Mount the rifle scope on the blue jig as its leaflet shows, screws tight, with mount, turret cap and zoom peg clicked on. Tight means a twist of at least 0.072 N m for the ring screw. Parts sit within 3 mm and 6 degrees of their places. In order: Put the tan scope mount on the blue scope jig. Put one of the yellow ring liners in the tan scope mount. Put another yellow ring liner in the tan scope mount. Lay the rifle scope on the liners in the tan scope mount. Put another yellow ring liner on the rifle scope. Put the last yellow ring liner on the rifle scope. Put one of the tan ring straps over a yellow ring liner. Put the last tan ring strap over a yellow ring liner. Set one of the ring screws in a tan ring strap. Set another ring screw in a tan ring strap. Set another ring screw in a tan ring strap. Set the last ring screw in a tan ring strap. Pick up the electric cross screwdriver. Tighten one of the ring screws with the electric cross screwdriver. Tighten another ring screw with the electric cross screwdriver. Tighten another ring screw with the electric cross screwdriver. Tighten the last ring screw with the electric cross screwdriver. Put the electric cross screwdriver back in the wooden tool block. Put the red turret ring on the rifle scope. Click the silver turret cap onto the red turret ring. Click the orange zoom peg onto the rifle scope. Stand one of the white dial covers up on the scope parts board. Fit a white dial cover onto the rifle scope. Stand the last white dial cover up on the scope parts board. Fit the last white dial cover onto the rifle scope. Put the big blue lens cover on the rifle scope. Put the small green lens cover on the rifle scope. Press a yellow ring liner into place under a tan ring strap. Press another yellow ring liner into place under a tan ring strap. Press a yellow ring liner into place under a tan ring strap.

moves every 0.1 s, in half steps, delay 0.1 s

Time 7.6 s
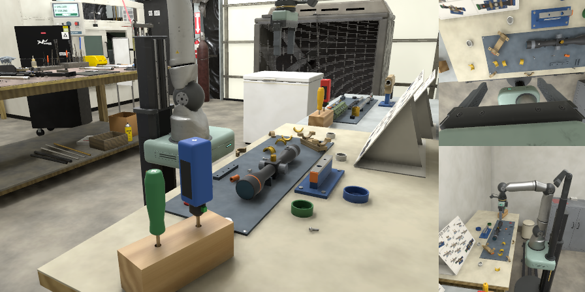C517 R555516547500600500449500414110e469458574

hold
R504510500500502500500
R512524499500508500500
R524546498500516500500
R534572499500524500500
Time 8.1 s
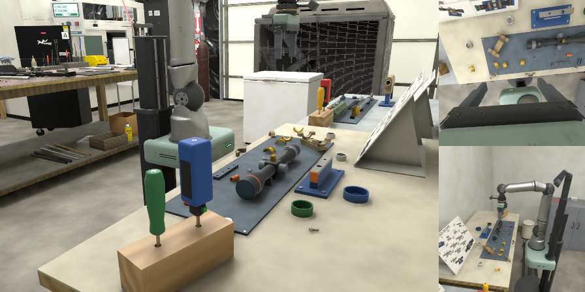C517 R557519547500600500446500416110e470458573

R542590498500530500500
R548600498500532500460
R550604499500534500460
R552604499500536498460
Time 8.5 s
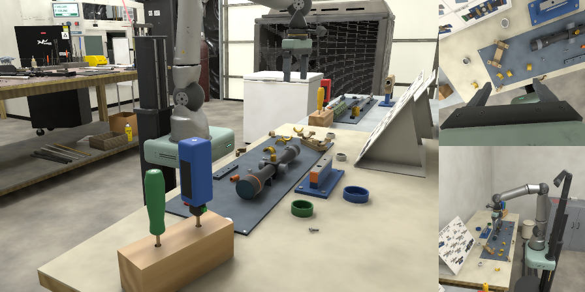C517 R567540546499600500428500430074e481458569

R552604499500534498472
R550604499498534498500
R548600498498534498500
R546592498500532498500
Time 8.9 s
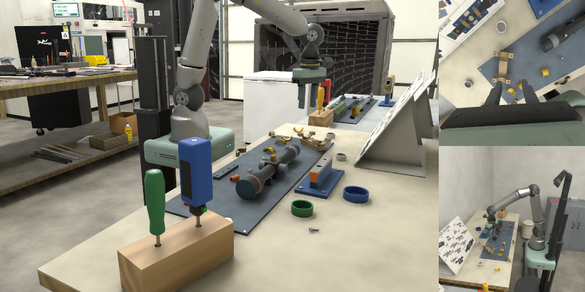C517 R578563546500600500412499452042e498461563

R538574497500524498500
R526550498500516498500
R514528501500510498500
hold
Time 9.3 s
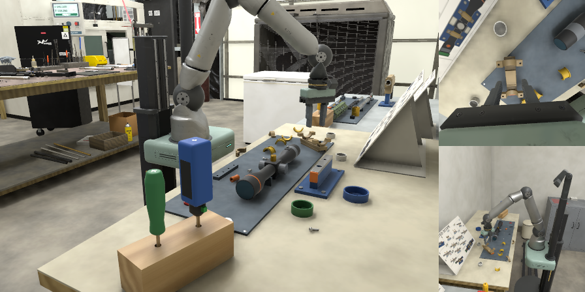C517 R585577545500600500406500467042e512466560

hold
hold
hold
R500512502
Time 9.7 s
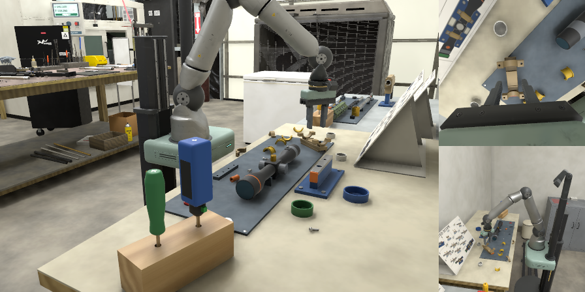C517 R585578545501600500405501468042e513467560

R497528506
R497548510
R497560512
R497560510
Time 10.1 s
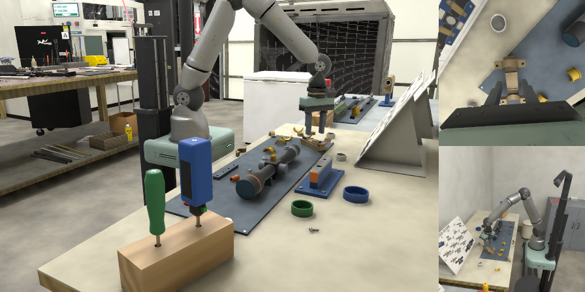C517 R585585547500600500405500468042e515468559

R497548506
R500532502
R500518500
R500506500
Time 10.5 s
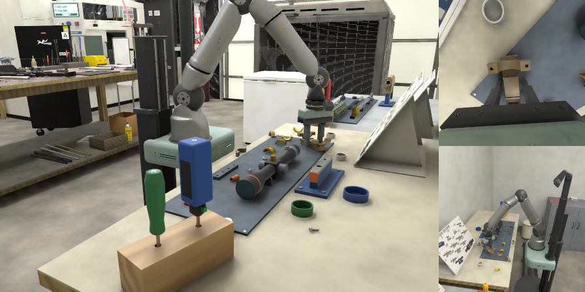C517 R585595548500600500405500468042e521471558

R500502500
hold
hold
R500500500500500500460
R500500500500500502460
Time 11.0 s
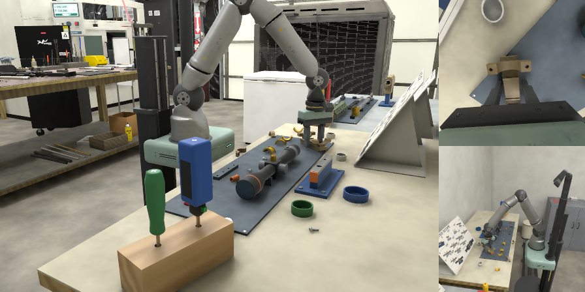C517 R585595548501600500405501468042e522472558

R500500500500500502469
hold
hold
hold
R500482500
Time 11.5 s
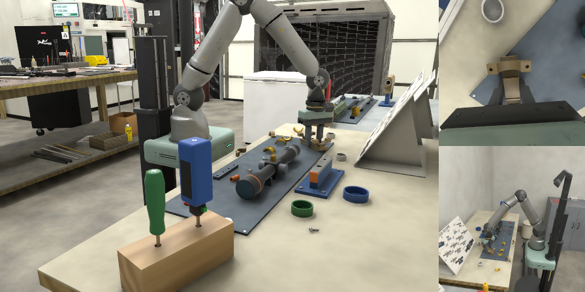C517 R585595548500600500405500468032e522472558

R500466498
R499466492500494500500
R498474482500484500500
R493474461500466500500
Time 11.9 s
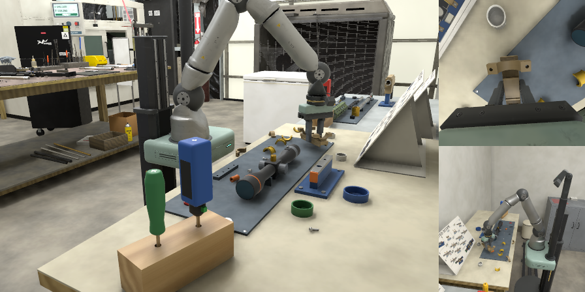C517 R584590547500600500407500464032e519470559

R490468439500448498500
R487468424500436500500
R486468416500428500500
R486470414500426500500
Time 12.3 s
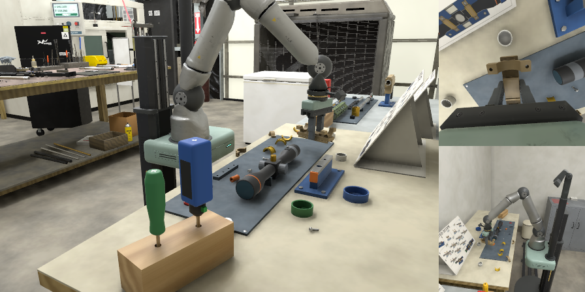C517 R582583533500600500429500430032e514468553

R486472414500424500500
R486478416500424500500
R484484414500424500500
R484490412498426500500
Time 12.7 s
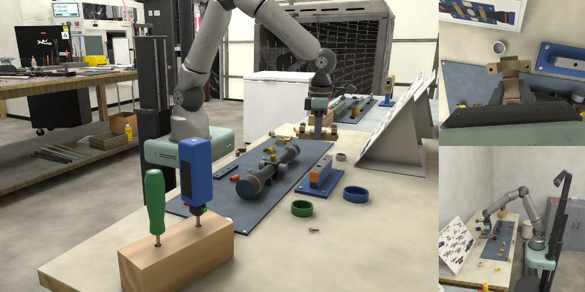C517 R579578514500600500479501402032e510469545

R486496414498426500500
R486496414500424500500
R484498414500424500500
R486498414498426500500
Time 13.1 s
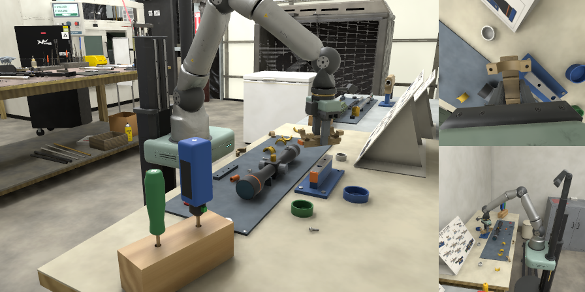C517 R575577495500600501535500406032e507472534

R486500416498426500500
R487504422500434500500
R488508435500444500500
R494510457500460500500
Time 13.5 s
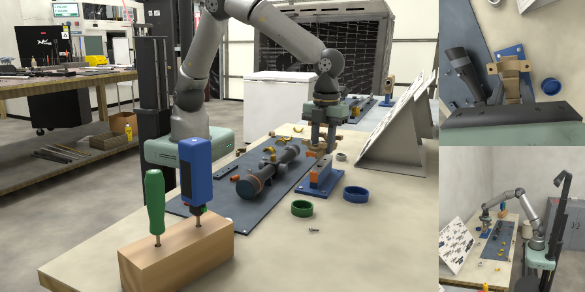C517 R572578477500600500577500437032e505477523

R496510478498478500500
R499506492
R498500498500498500500
R500498500
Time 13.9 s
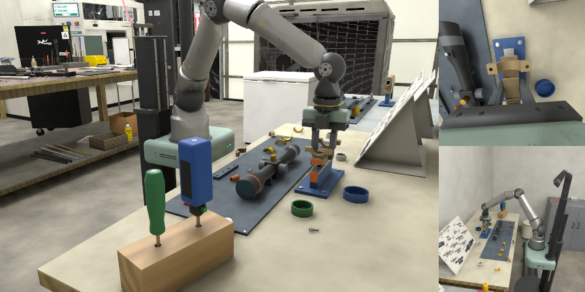C517 R571580473500600500586500449032e504480518

hold
R500500502
R500502500
R500506498502500500500
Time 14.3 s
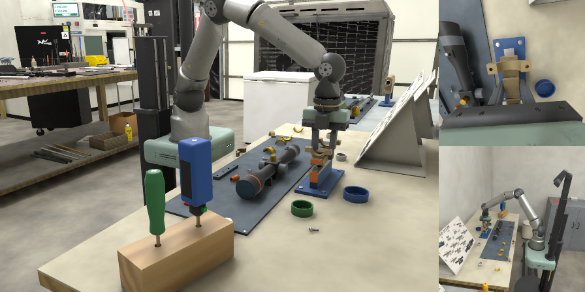C517 R571580473500600500586500449032e505480518

R500506498
R500506500
R500510502
R500516500
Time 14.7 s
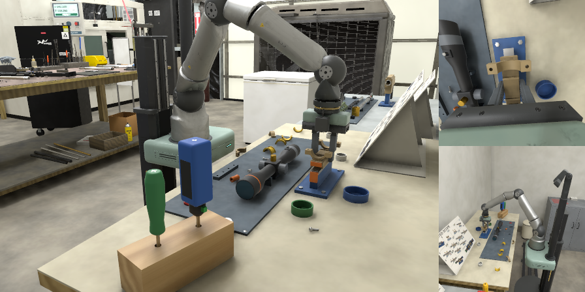C517 R571582473500600501586501449032e505481517

R500516500
R500516500
R500518500
R500524500
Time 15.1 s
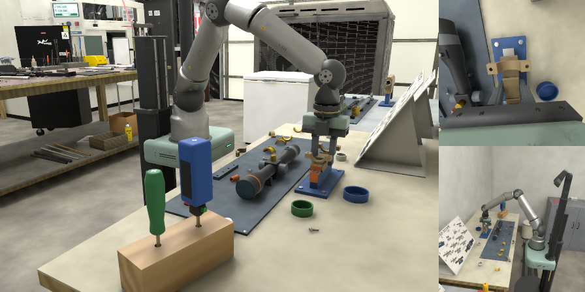C517 R571584473500600500586500449032e506481517

R500526500
R500528500
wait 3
R500514500
R500504500500500502510
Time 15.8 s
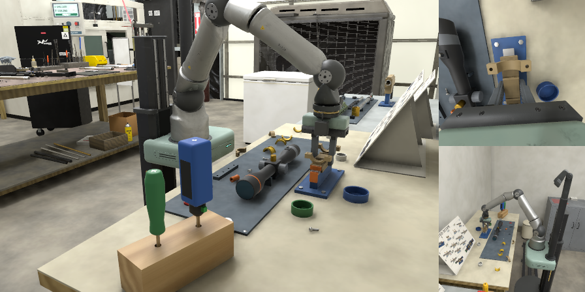C517 R571584473500600500586500449032e506481516

R500500500500500502506
hold
hold
R500498500
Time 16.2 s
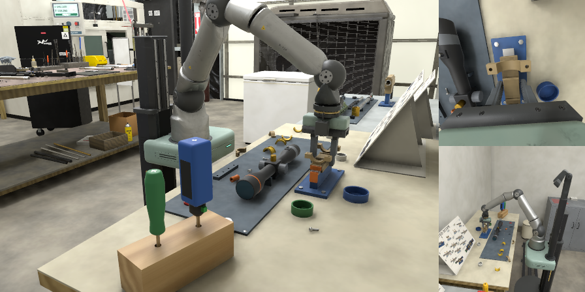C517 R571584473499600500586501449038e506481517

R500482500
R500464500
R500444500
R500434502
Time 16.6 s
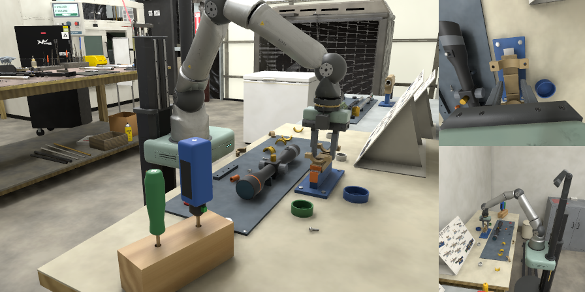C517 R571578473499600500586501449038e505480518

R501450512500504500500
R499478528502510500500
R499492556500520500500
R498494584500530500500
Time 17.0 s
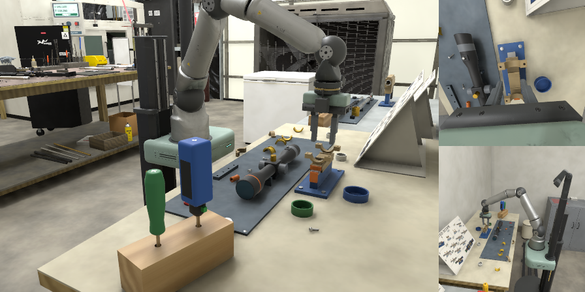C517 R571570477499600501583501444038e503476523

R498498608500536500500
R497506616500540500500
R497512622500542500500
R497516622500542500493
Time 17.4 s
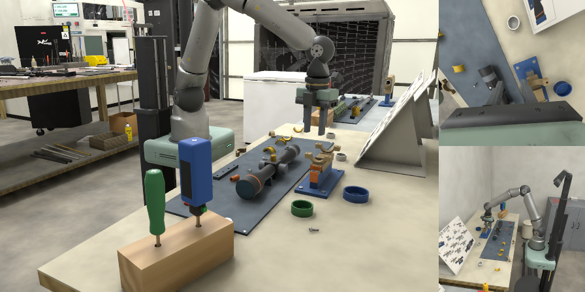C517 R571570501500600500564500423038e501468536

R499518620502542500500
R499520620502544500500
R497522618500542500500
R497520620500542500500
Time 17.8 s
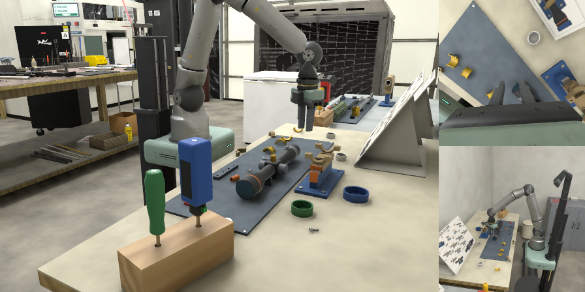C517 R571574528500600500536500407031e500464549

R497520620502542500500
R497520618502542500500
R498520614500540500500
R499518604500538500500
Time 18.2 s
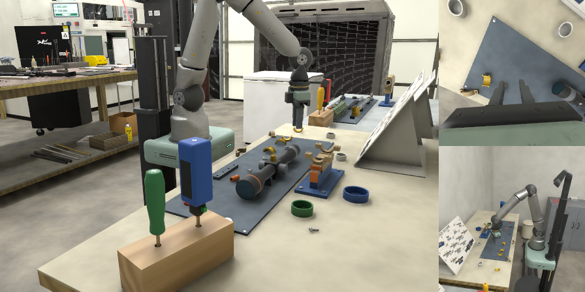C517 R570579554500600500505500400031e500462558

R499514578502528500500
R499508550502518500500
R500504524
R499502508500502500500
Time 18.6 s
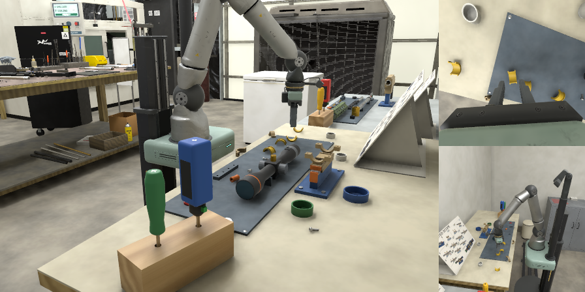C517 R570581569500600500487500401031e502462562

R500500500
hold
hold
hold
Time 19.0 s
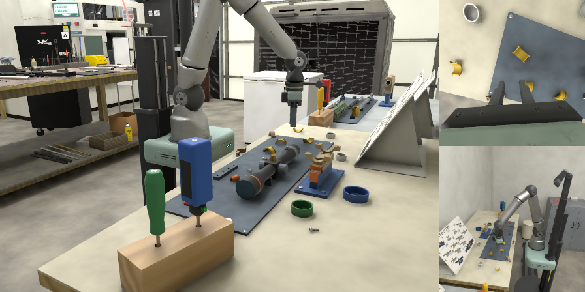C517 R570581570500600500486500401031e503462563

R510500497500488500500
R523500492500472500500e520508480
R541502486500452502500e533516469
R554500481500436502500
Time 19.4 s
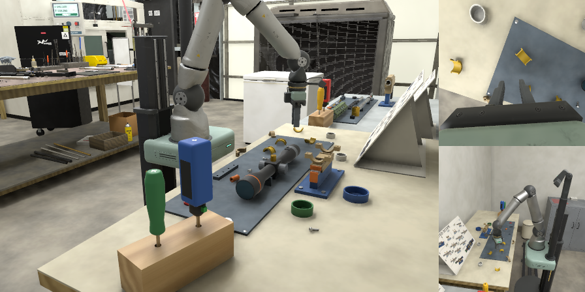C517 R573581568500600500501500400031e505463561

R560500479500428500500
R556500479500430500500
R544500484500444500500
R529500491500464500500
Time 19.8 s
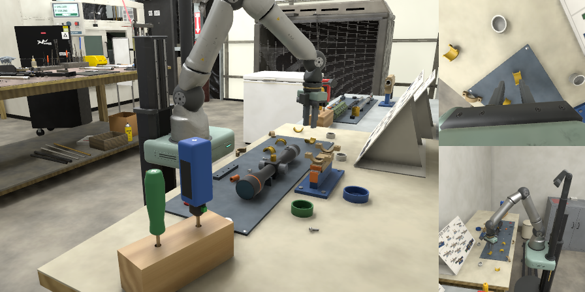C517 R586581564499600500550500414031e514468553

R514500495498482500500
hold
R500500500500500500500
hold
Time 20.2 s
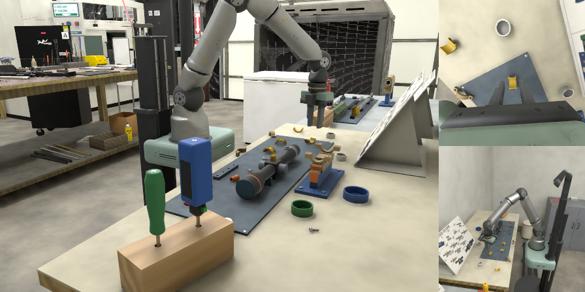C517 R589581563499600499561500421031e517470551

R500502500
R496510498
R493520493
R491534491
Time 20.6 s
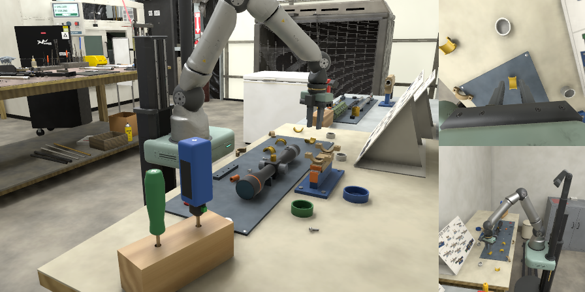C517 R588583563499600499561500420031e517470551

R491546491502500498500
R492548495
R496540498
R500526500
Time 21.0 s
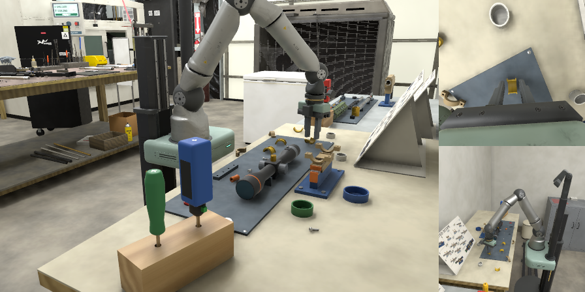C517 R586592561500600500561500420031e520473549

R500514500
hold
hold
hold
R500500500500500500469
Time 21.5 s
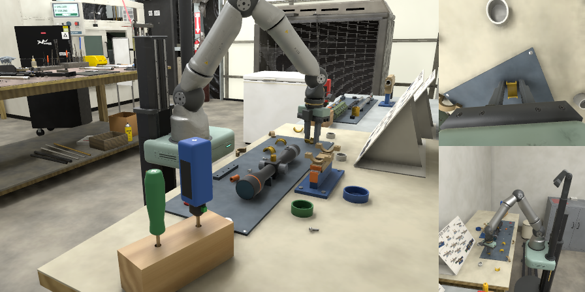C517 R586595561500600500560500420031e522474548

hold
hold
hold
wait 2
R500482500
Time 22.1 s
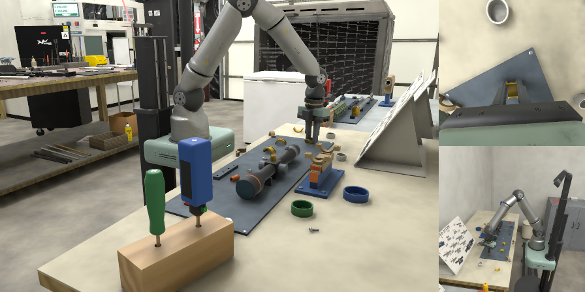C517 R586595561500600500560500420020e522474548

R498466498500502500500
R497468488500506500500
R497476470500512500500
R496472437500526500500
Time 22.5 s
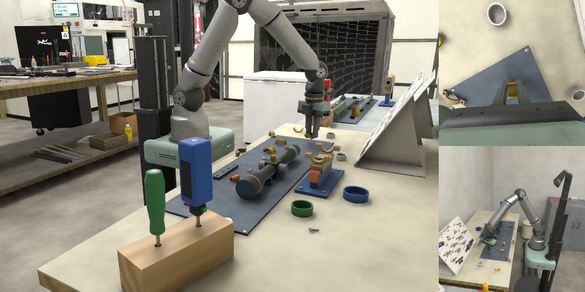C517 R586589559500600500558500419020e519472549

R492466409500540502500
R492464391500548502500
R491464381500550502500
R489462377500552502500
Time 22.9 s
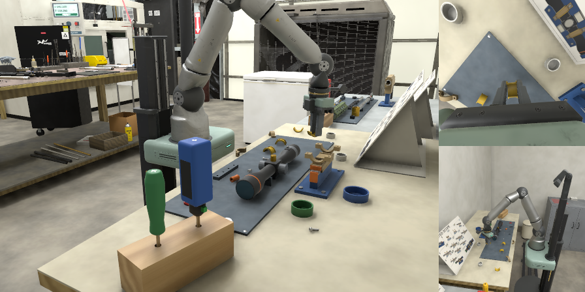C517 R584582539499600500530501405020e513470546

R489464377500552502500
R489464377500552502500
R491464375500554502500
R491468377500554502500
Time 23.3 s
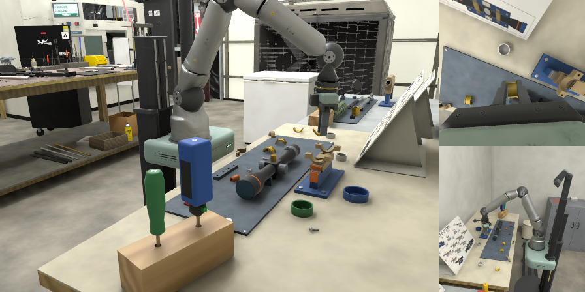C517 R581574511498600502490501400020e510470540

R489474380498550502500
R490492395498544502500
R493510417498536502500e512524459
R497522449498522500500
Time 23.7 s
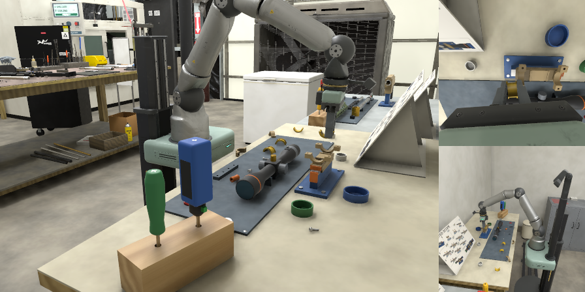C517 R579570487497600502455500411020e511474532

R498524478500508500500
R500516496500502500500
hold
hold
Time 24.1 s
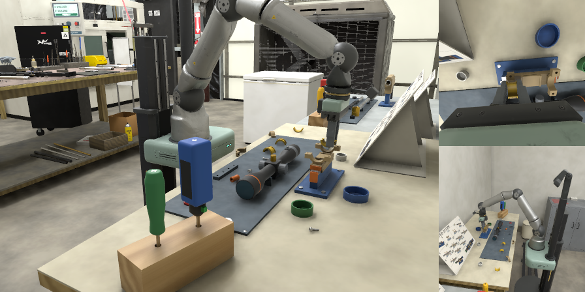C517 R579574482497600502449500414020e513478527

hold
R500502500
R500504502
R500506502
R500508500
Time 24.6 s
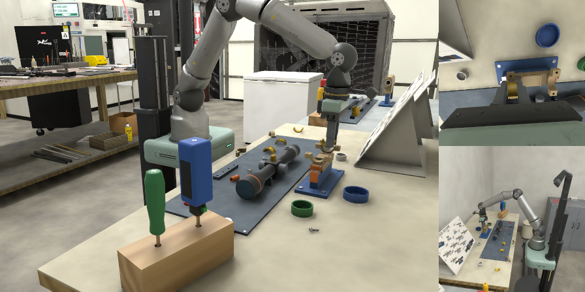C517 R579574482497600502449500414020e513478527

R500512500
R500516500
R500514500
R500510500
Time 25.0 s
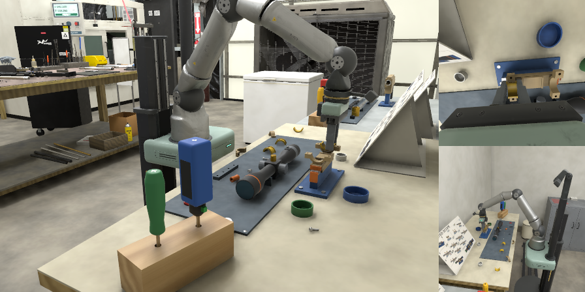C517 R579577482497600502449500414020e514478527

hold
R500502500
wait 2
R500502500500500500510
R500502500500500500507
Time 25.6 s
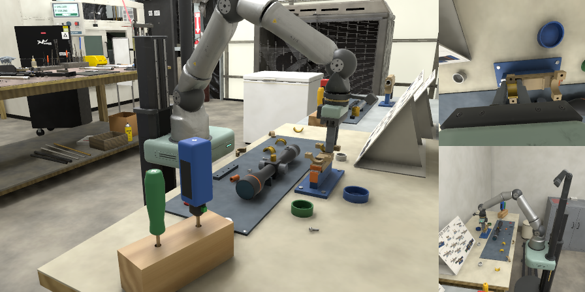C517 R579578482497600502449500414020e514479527

hold
hold
R502496502
R502488502
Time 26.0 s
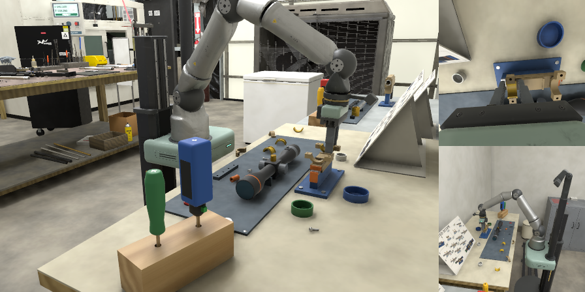C517 R579578482497600502449500414028e514479527

R500476500
R500468498
R502468504
R503476514
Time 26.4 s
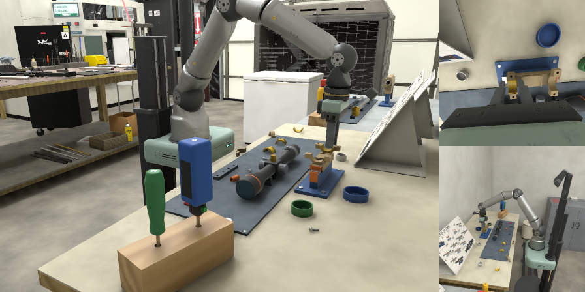C517 R579573482497600502449500414027e513477528

R503486538500498500500
R504492569500496500500
R507496595500496498500
R510504611500494498500
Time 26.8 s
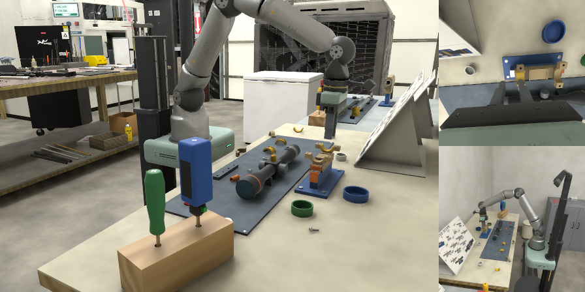C517 R579570491497600502450500413027e511474533

R507512619500494500500
R507514621500496500500
R507514621500494500500
R509514621500494500500
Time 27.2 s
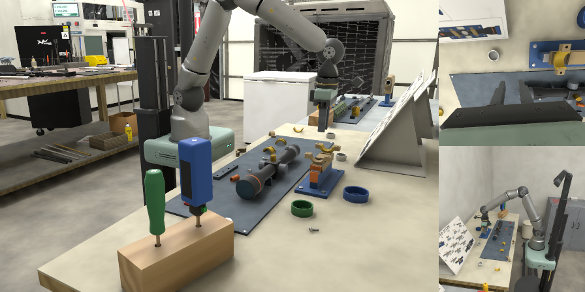C517 R582572516498600501454500411027e509469544

R509516621500494498504
R507516621500494498500
R507514621500494500500
R509514621500496500500
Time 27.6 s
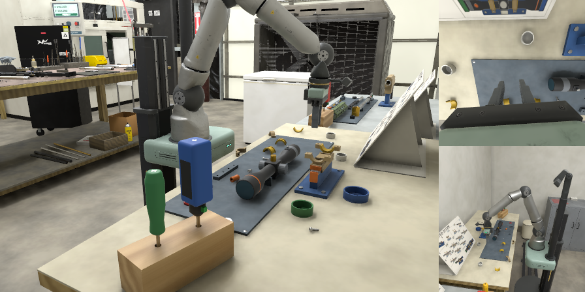C517 R583575543499600501458500409031e510466553

R509516621500496498500
R509514619500494498500
R507514621500494500500
R507516621500494500500
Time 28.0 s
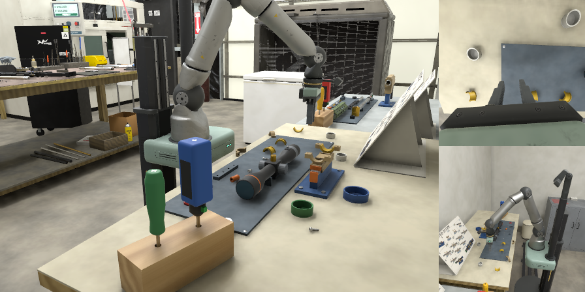C517 R586578570500600500462500408031e513467561

R507516617500494498500
R508514611500494498500e532516529
R506510593
R506508563500498500500
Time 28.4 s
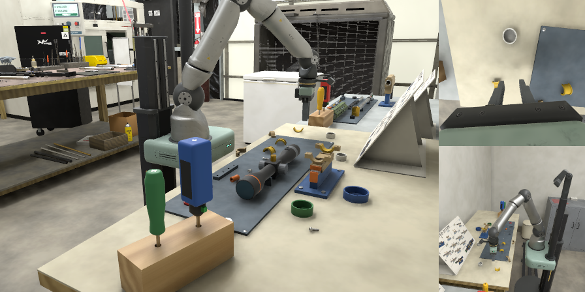C517 R587582596500600500466500406031e520469568

R503504536
R501502514
hold
hold
